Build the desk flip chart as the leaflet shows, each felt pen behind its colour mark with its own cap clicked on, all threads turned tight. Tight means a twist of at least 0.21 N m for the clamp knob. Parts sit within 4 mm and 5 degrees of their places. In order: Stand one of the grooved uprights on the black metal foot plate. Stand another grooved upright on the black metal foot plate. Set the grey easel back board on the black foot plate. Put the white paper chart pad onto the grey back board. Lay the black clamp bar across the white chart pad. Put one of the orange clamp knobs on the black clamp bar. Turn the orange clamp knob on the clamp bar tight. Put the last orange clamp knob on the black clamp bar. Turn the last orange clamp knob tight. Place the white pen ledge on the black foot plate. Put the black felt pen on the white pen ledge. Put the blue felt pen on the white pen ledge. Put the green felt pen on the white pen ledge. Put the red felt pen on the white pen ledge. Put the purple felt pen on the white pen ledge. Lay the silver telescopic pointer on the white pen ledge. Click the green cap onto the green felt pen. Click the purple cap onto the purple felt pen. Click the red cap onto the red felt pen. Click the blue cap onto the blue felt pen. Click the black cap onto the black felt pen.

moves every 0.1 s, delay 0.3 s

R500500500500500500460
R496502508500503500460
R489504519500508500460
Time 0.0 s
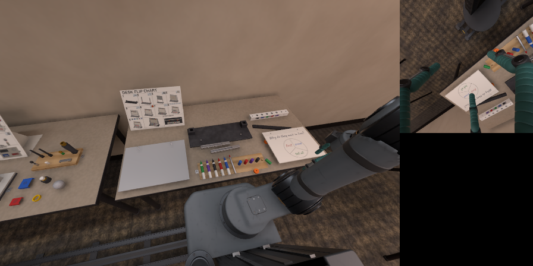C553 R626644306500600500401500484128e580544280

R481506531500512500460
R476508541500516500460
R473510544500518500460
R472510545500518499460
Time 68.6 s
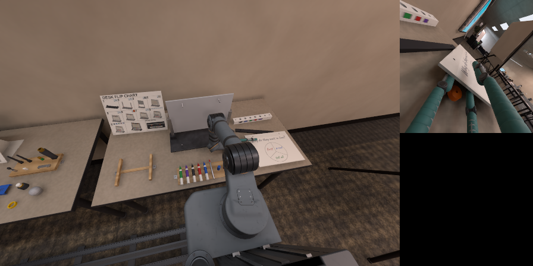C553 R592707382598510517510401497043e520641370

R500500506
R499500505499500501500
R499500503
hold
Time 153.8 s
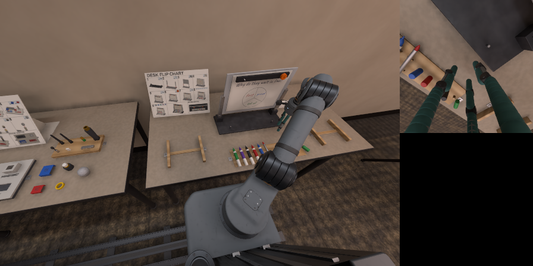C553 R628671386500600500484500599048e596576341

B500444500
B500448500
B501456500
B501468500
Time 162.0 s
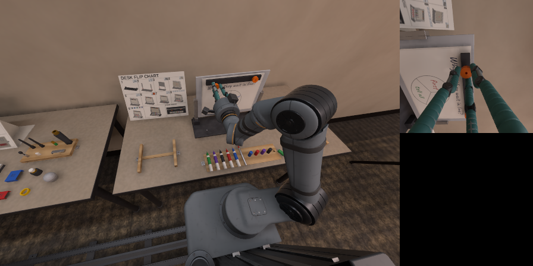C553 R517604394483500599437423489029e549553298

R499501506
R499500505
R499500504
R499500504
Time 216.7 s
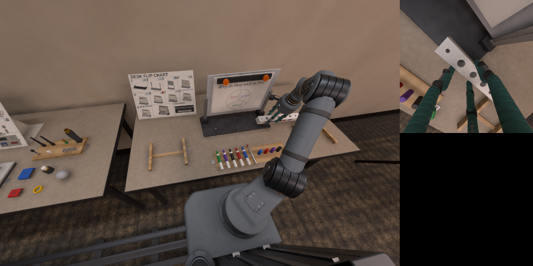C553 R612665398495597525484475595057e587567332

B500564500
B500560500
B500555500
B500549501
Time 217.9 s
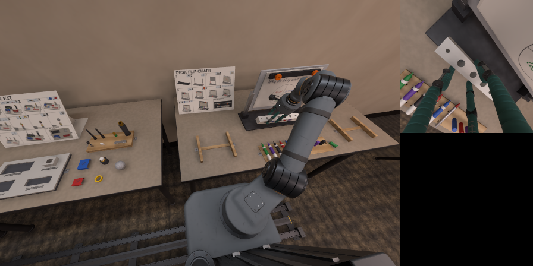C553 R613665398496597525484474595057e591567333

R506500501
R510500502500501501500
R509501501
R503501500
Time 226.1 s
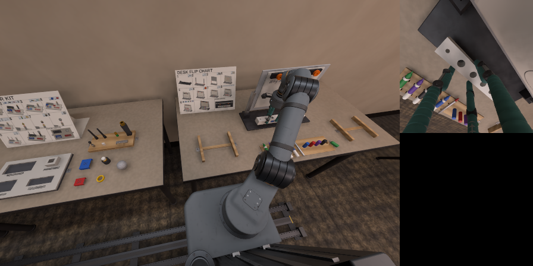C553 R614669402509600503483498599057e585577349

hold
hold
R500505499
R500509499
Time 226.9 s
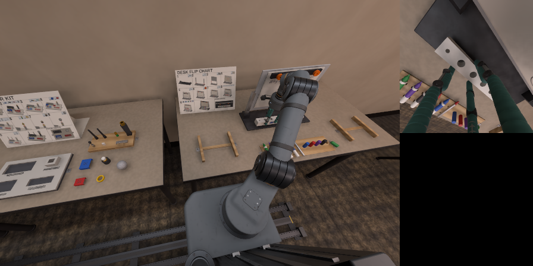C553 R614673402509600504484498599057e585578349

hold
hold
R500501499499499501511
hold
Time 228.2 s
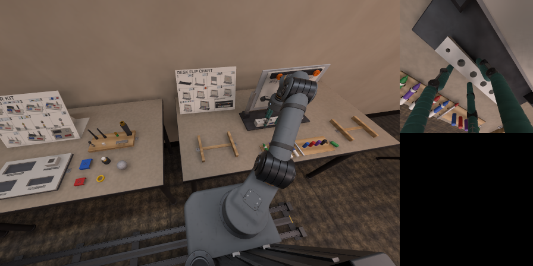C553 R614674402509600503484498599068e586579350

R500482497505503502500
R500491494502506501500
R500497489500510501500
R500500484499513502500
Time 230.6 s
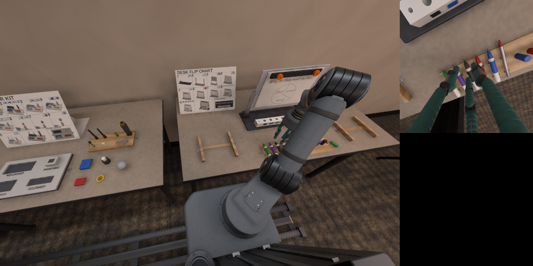C553 R616669360502600501592497540037e589557322

R500502487499512501500
R500501493499506501500
hold
hold
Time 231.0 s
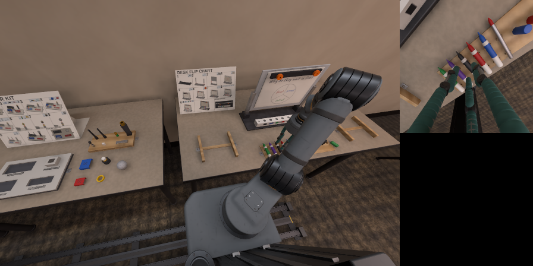C553 R616670352500600500598500517037e590556319

hold
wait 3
R500511501
R500522501
R500526501
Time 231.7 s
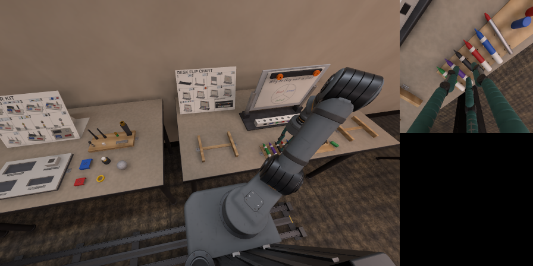C553 R616670352500600500599500516037e590556319

R500522501
R500513500
R500505499
hold
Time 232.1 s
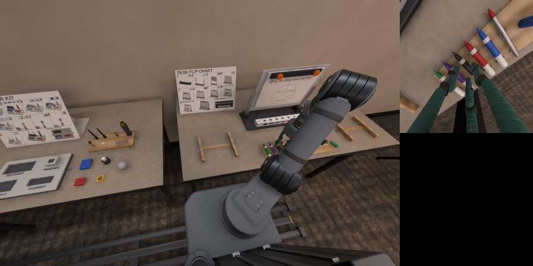C553 R616678352500600499599501516037e593559323

R500500500
hold
R500500500500500500488
R500500500
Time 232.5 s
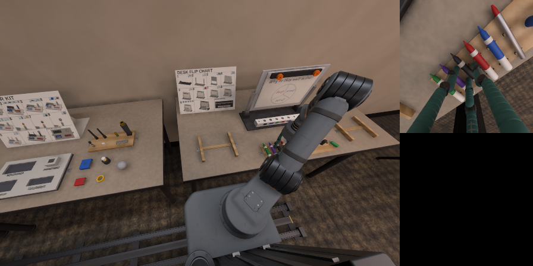C553 R616682352500600499599500516037e594561325

hold
hold
hold
hold
hold
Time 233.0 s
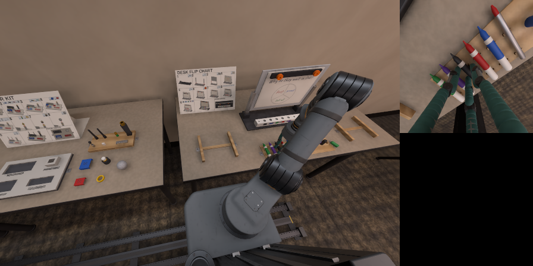C553 R617682352500600500599500516028e594561325

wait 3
R499499500
hold
hold
R499494500
R499488500500500500490
R499475500500499500490e493489485
R499465500501499500490
R501462501503499501490
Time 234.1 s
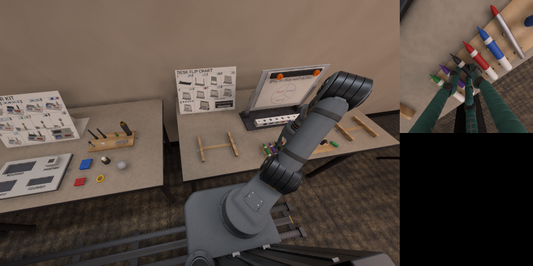C553 R616682352500600499599500516028e594561324

R500465504504499502490
R499473509507498504490
R498481513510497505500
R497485517513496507500
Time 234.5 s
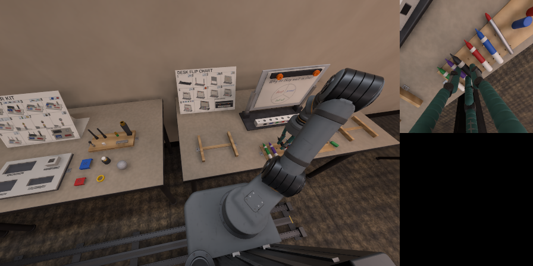C553 R616666353499600501599501516026e588554315

R497486519516496508500
R497486520517496508500
R497485520517496508500
R496486520517495508500
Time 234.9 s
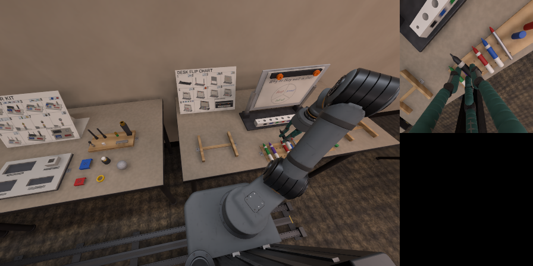C553 R615658359491598517597505522026e590552309

R497487520517495508500
R497489519517496508500
R497490519518496508500
R496493520518496508500
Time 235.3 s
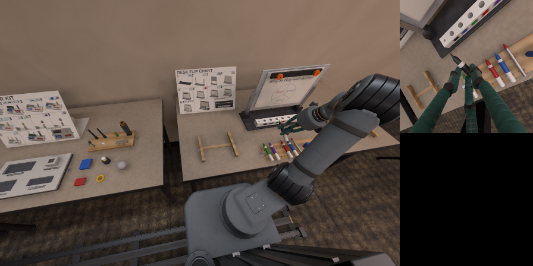C553 R613652368478589539595510531026e595553304

R496495520517496508500
R497497519517496508500
R497499519517496508500
R497501519517496507500
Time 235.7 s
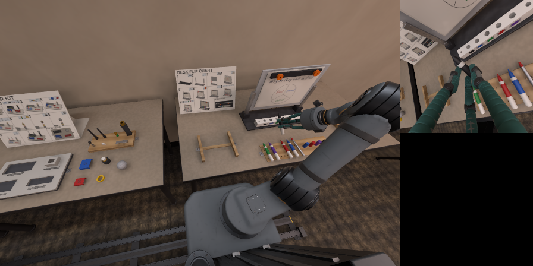C553 R611648376465573558591512540026e603558304

R497504518517496507500
R497506518517496508500
R497508518516496508500
R496509518516496508500
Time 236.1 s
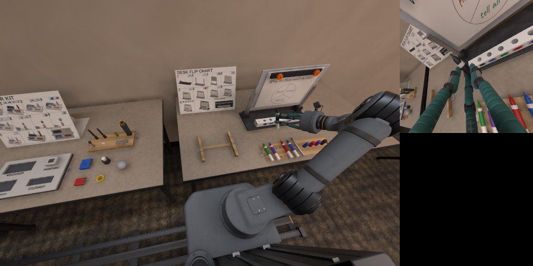C553 R610647385453552571587510549026e614568307

R496509518517496508500
R496509518517496508500
R497509517516497507500
R497508515513497506500
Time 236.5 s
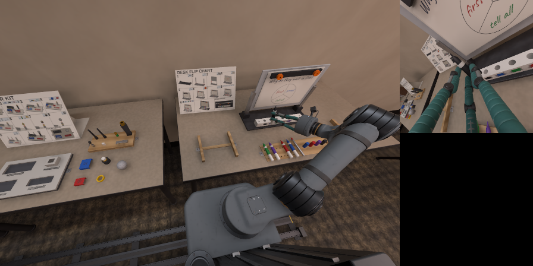C553 R608650392444531577582507556026e621581312

R498506512510498505500
R499503506506499503500
R500501501
hold
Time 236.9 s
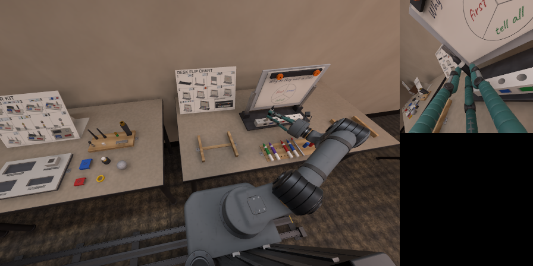C553 R607654400436504577577501564026e626607320

hold
hold
hold
hold
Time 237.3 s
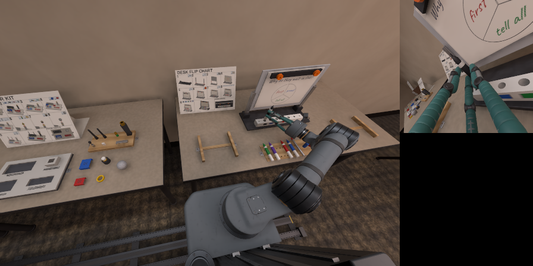C553 R607655401436500577577500564026e626608320

R500505501
R501510502
R501510502
R501507500500501500500
R500505499
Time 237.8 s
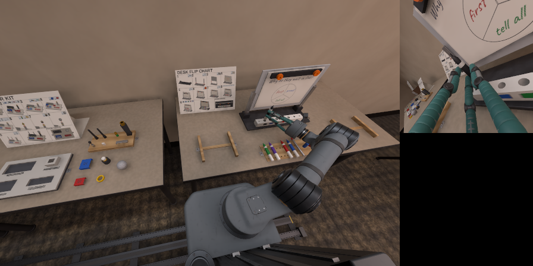C553 R607656401436500577577500564026e627611321

R500505499
R500506500
hold
hold
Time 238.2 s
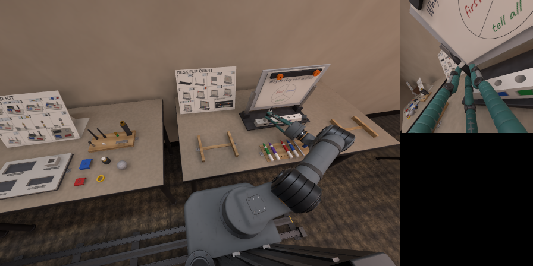C553 R607658402437499578578500563026e627613321

R500503500
R500500500
R500497500
R500495500
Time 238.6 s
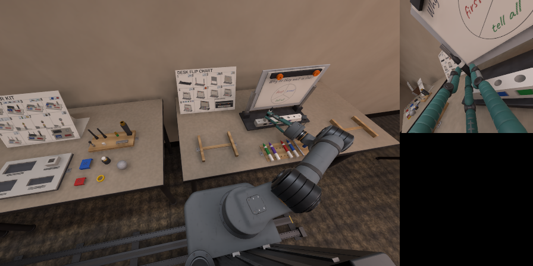C553 R608658402437499577577500563026e627613321

R500495500
hold
hold
hold
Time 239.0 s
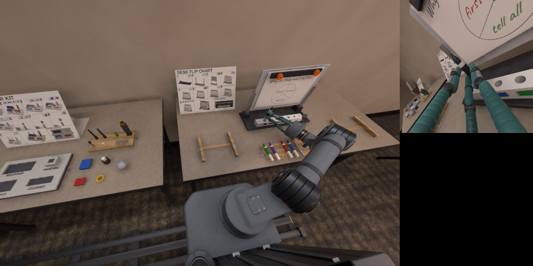C553 R607657401437500577577501563026e626610321

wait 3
R500502499
R500503498
R501504499
R501505500
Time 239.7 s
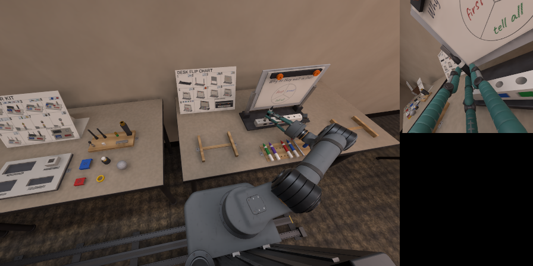C553 R607657401437500577577501563026e626610321

R500505500
R500504500
R500502500
hold
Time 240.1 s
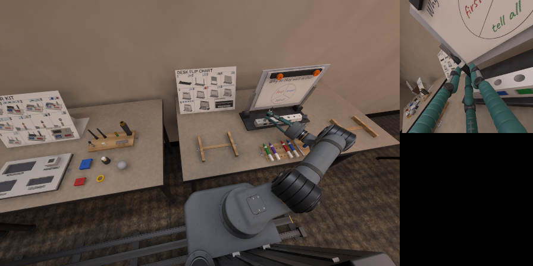C553 R608658401437500577577501563026e627612321

hold
R500506500e500508498
R500511500e500512497
R500513500
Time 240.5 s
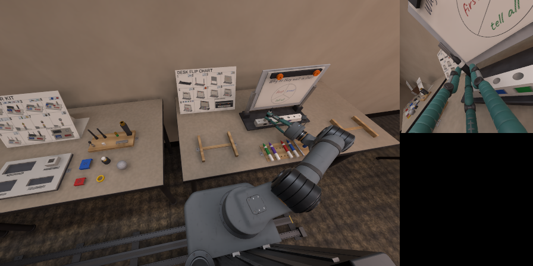C553 R608660401437500577577501563026e627613321

R500512500
R500508500
hold
hold
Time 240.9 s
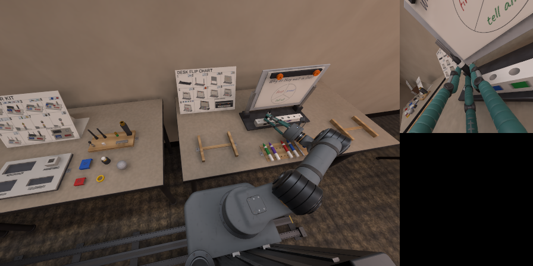C553 R607665401436500577577501564026e627618320

hold
R500500500500500500511
hold
hold
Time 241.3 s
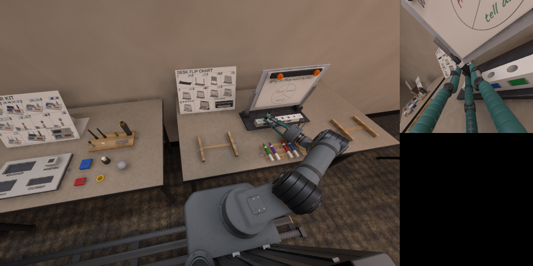C553 R608665401437500577577501563026e627619320

hold
hold
hold
R507486491
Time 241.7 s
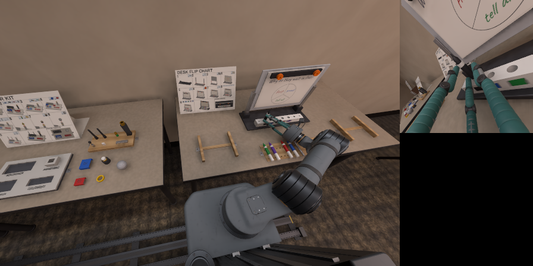C553 R608665401437500577577500563037e627619320

R515473482
R518471479499500499500
R514479482497500499500
R510490487494501498500
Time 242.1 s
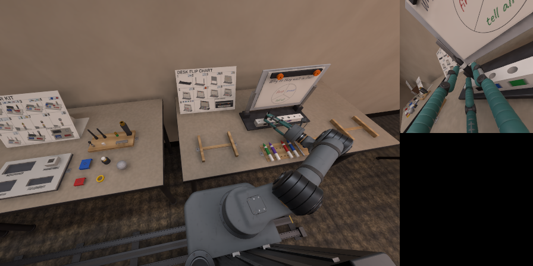C553 R611659397437500578578500563037e629613317

R508498488491502496500
R507503488488503494500
R508506487485504493500
R509508486483504492500
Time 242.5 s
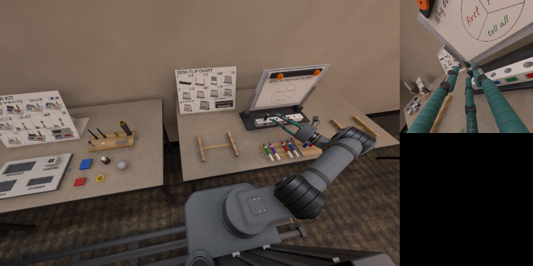C553 R616654390439510579579503561037e630601311

R509508486483504492500
R508507487483504492500
R508507487483504492500
R508508486484504492500
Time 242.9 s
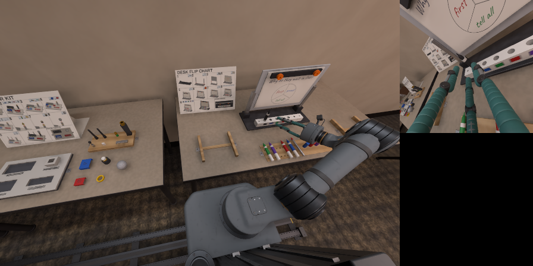C553 R620657384447535577584508554037e627586307

R509508485484504493500
R508507486483504493500
R508507486483504492500
R508507486483504492500
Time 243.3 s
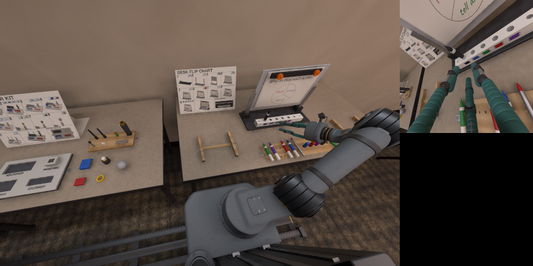C553 R623660378457559569588511546037e621574305

R508506485483504492500
R508507485483504492500
R508507486483505492500
R509507486483505492500
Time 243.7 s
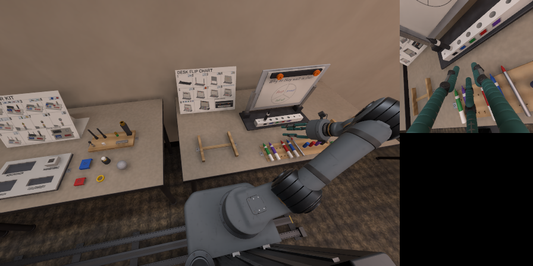C553 R627663371469579554592511537037e614566306

R508506485483504493500
R508506485483504493500
R508506485483504492500
R508506485482504492500
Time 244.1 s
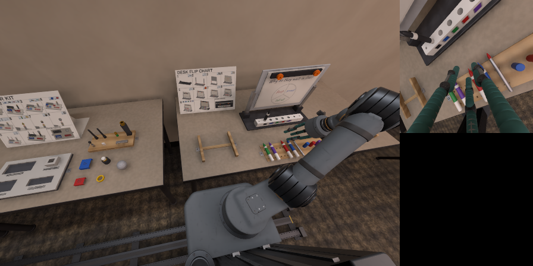C553 R631666365482592534596509527037e607563310

R508506485483504492500
R508506487485504493500
R506504489488503495500
R503502494493502497500
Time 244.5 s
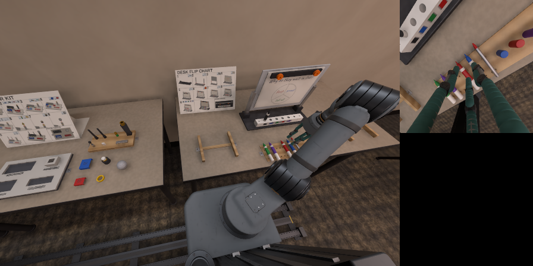C553 R634668359493599514598504520037e604562315

hold
hold
hold
R499501500
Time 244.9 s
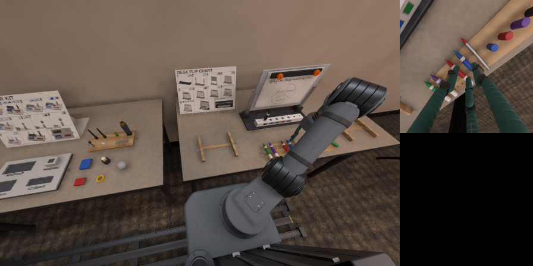C553 R636670355500600500599500515037e601563321

hold
hold
hold
hold
R500511500
